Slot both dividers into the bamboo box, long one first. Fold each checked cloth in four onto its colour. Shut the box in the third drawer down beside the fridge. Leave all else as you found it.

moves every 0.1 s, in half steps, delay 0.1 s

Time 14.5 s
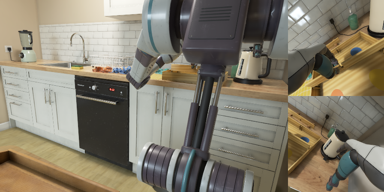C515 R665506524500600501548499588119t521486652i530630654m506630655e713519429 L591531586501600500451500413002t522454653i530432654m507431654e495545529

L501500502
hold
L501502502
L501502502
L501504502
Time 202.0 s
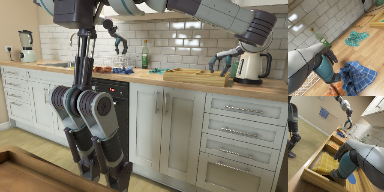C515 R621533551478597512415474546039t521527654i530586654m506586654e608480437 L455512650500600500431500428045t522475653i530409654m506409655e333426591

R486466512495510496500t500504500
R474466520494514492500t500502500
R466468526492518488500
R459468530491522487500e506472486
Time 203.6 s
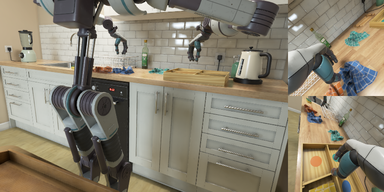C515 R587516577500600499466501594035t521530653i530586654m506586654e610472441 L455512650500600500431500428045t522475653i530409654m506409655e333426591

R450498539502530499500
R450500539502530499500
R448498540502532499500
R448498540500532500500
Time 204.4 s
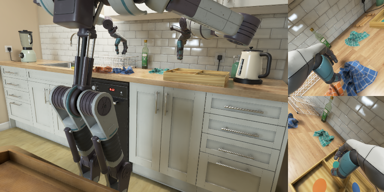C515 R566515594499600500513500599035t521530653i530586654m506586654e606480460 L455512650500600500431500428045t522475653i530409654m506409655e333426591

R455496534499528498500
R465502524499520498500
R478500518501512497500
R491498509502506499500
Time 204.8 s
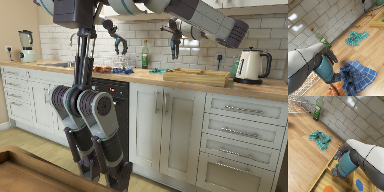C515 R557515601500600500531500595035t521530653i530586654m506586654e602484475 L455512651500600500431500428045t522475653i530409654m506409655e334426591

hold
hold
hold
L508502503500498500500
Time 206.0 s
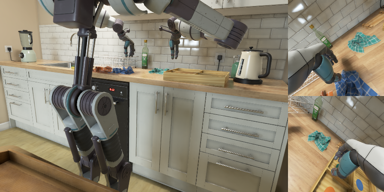C515 R556514601500600500532500595035t521530653i530586654m506586654e601484475 L475518654500600500450500413045t521475653i530409654m506409655e356425603

L561518509502480499500
L562518511502480499500
L562518511502478499500e580504524
L561520509501478502500
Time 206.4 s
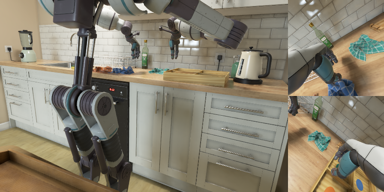C515 R557514601500600500532500595035t521530653i530586654m506586654e601484475 L487522656501600500463500407045t521475653i530409654m506409655e367427607

L559520510501480502500
L560518512502480499500
L557524511502480499500
L555528510503482501500e578516507
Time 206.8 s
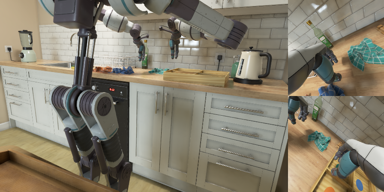C515 R557514601500600500532500595035t521530653i530586654m506586654e602484475 L500527658500600499478499402045t521475653i530409654m506409655e385429611

L553530511503482501500e577516506
R500500500 L551532512502482499500e575522502
L550540510502482499500e572530501
L549534513502484499500e569528498
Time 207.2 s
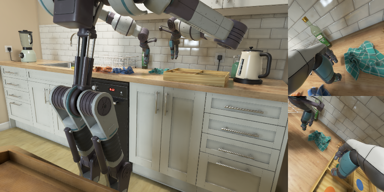C515 R556515601500600500532500595035t521530653i530586654m506586654e602484475 L512535661500600500494500400045t521475653i530409654m506409655e405435612

L543536509500486500500e563528497
L531526509503490501500
L519512506503494501500
L507506501
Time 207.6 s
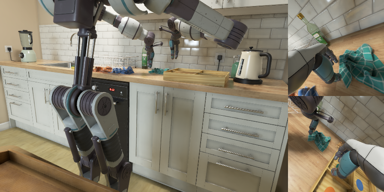C515 R557515601500600500532500595035t521530653i530586654m506586654e602484475 L520541663500600500502500400045t521475653i530409654m506409655e416440612

hold
hold
hold
L501504502
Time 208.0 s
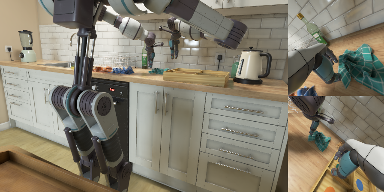C515 R556515601500600500532500595035t521530653i530586654m506586654e602484475 L520541663500600500502500400045t521475653i530409654m506409655e416440612

L500510500
L501518497
L501522497
L501526497
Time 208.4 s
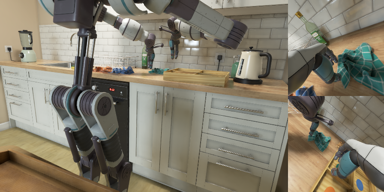C515 R556515601500600500532500595035t521530653i530586654m506586654e602484475 L520543663500600500502500400045t521475653i530409654m506409655e416441612

L502528499
L500524500
L500520500
L500516500e504504500
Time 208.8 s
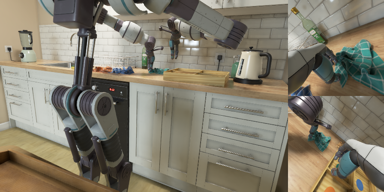C515 R556515601500600500532500595035t521530653i530586654m506586654e602484475 L520549663500600500502500400045t521475653i530409654m506409655e417445612

L499512498e506502499
L500506500e502502499
L502502499e502502499
L499506498e502502499
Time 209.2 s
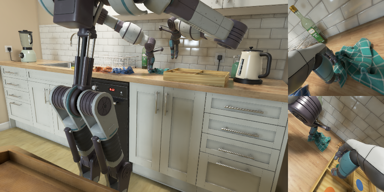C515 R556514601500600501532499595035t521530653i530586654m506586654e602484475 L520551663500600500502500400045t521475653i530409654m506409655e418446611

L500502500
hold
hold
Lt500498500i500501500m500502500
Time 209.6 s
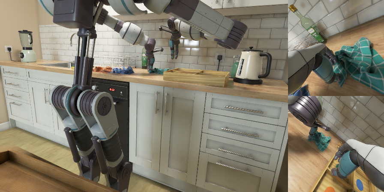C515 R556515601500600500532500595035t521530653i530586654m506586654e601484475 L520551662500600500502500400045t522474653i530409654m506409655e419446611

Lt500495500i500505500m500506500
hold
Lt500495500i500505500m500506500
Lt500496500i500505500m500506500
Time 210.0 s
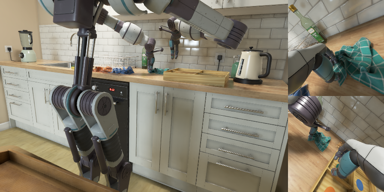C515 R556515601500600500532500595035t521530653i530586654m506586654e601484475 L520551662500600500502500400036t522470653i530414654m506415655e419446611

Lt500496500i500505500m500506500
Lt500496500i500505500m500506500
Lt500496500i500505500m500506500
Lt500496500i500505500m500506500
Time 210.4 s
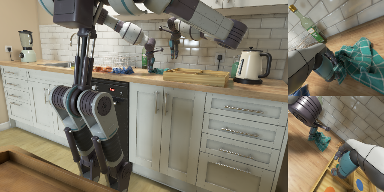C515 R556515601500600500532500595035t521530653i530586654m506586654e601484475 L520551662500600500502500400025t522466653i530420655m506422655e418446611

Lt500496500i500505500m500506500
Lt500495500i500505500m500506500
Lt500495500i500505500m500506500
Lt500495500i500505500m500506500
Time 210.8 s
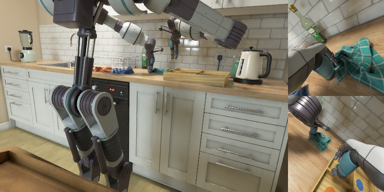C515 R556515601500600500532500595035t521530653i530586654m506586654e601484475 L520551662500600500502500400013t522461653i530426655m506430655e418446611

Lt499495500i500505500m500506500
Lt499494500i500506500m500507499
Lt500497499i500507499m500507498
Lt500498499i500508499m500505499
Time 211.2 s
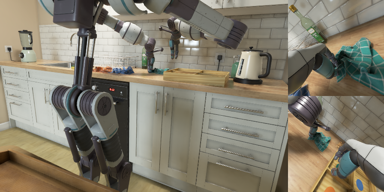C515 R556515601500600500532500595035t521530653i530586654m506586654e601484475 L520551663500600500502500400005t521458654i530431655m505436655e418446611

Li500507499
Li500506499
Lt501486497i499507497m501505498
Lt502475492i499513494m501508496
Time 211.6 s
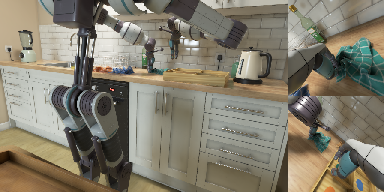C515 R556515601500600500532500595035t521530653i530586654m506586654e601484475 L520551662500600500502500400001t521459654i530437655m505438655e418446611

Lt503467487i499517491m501511494
Lt503469488i499517492
Lt503471489
Lm502506496
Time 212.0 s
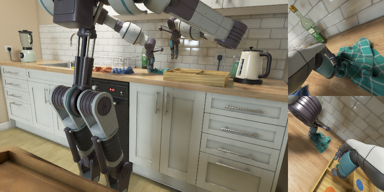C515 R556515601500600500532500595035t521530653i530586654m506586654e601484475 L520551662500600500502500400000t521454653i532437654m505442653e418446611

hold
Li497518492m502507496
hold
Li500520491
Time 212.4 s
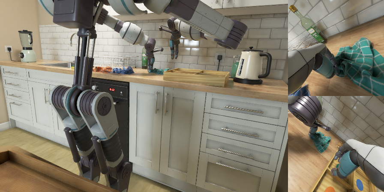C515 R556515601500600500532500595035t521530653i530586654m506586654e601484475 L520551662500600500502500400000t522453653i526434655m506441653e418446611

hold
hold
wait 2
L498498501
L496492502
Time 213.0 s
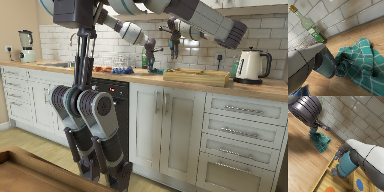C515 R556515601500600500532500595035t521530653i530586654m506586654e601484475 L520551662500600500502500400000t523454653i526434655m506442653e418446611

L495480503
L490472503
L486470503500502500500
L481474503500506500500
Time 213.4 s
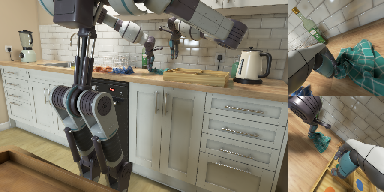C515 R556515601500600501532500595035t521530653i530586654m506586654e602484475 L519547663500600500502500400000t523454653i526434655m506442653e416444612

L479476504500512500500
L476480506500518500500e457478504
L471488506498526501500e450480503
L468490507498530501500e445484503
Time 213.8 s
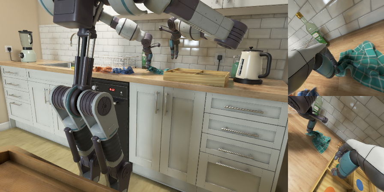C515 R556515601500600501532499595035t521530653i530586654m506586654e602484475 L514542664500600501493501400000t523454653i526434655m506442653e409440612

L468488507499530498500e442486501
L467492506497532499500
L466492508498532501500
L468492507500530500500
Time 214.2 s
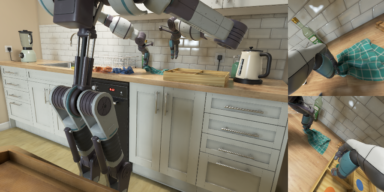C515 R556514601500600501532499595035t521530653i530586654m506586654e602484475 L508540665500600500470500404000t523454653i526434655m506443653e397437613

L470492507499530498500
L470492507497528499500
L478494505497520499500e471488497
L487496502499514498500
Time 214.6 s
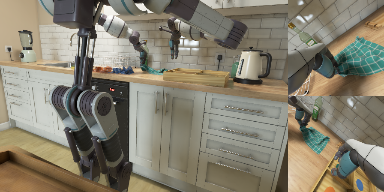C515 R556515601500600501532500595035t521530653i530586654m506586654e602484475 L501538667500600500450500414000t523453653i526434655m506443653e386435612

hold
L498500501
hold
hold
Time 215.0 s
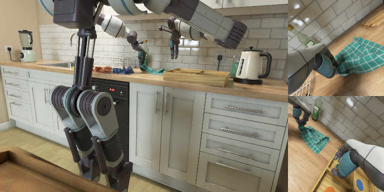C515 R556515601500600500532500595035t521530653i530586654m506586654e602484475 L499537667500600500445500417000t524453653i526434655m506443653e384434611

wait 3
R496504506t500498500i500502500m500502500
R493510517t500494500i500505500m500505500
R486518534500502500500t500491500i500508500m500508500
R479522547500504500500t500492500i500508500m500508500
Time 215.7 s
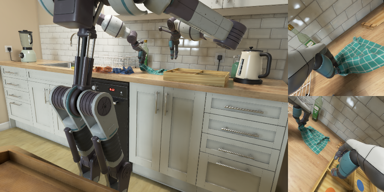C515 R556516602500600500532500595040t521528653i530588654m506588654e601485477 L499537667500600500445500417000t524453653i526434655m506443653e384434611

R476526555500504500500
R476528559501504497500e472512555
R475530560501504497500e470510556
R474530558502504499500t500499500
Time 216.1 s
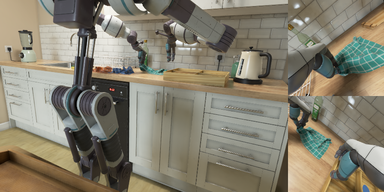C515 R551521614500600500535500594055t521521653i530596655m506596654e595488488 L499537667500600500445500417000t524453653i526434655m506443653e384434611

R474532558502504499500
R474532558502504499500
R474532558502504499500
R477534557502504499500
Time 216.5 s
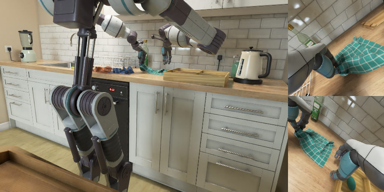C515 R545527627500600500538500593056t521520653i530596654m506596654e587491500 L499537667500600500445500417000t524453653i526434655m506443653e384434611

R480542548502504499500
R484550539e472516525
R488558529e477518516
R493556522e480520510
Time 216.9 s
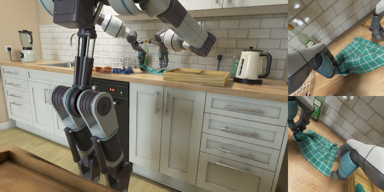C515 R541538638500600500540500592056t521520653i530596654m506596654e578496509 L499537667500600500445500417000t524453653i526434655m506443653e384434611

R494542514
R497526508
R500510504
hold
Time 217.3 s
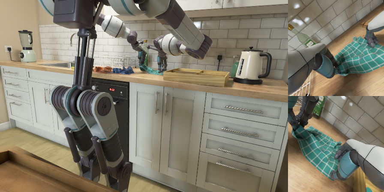C515 R540546641501600500540499592056t521520653i530596654m506596654e576498510 L499537667501600500445500417000t524453653i526434655m506443653e384434611

hold
hold
R500506500
R500510500
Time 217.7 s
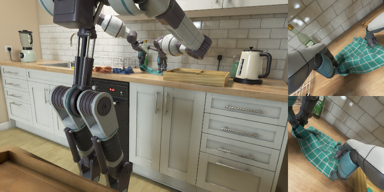C515 R540546641501600501540499592056t521520653i530596654m506596654e576498510 L499537667500600500445500417000t524453653i526434655m506443653e384434611

R499516498
R499518498
R500518500
R500512500
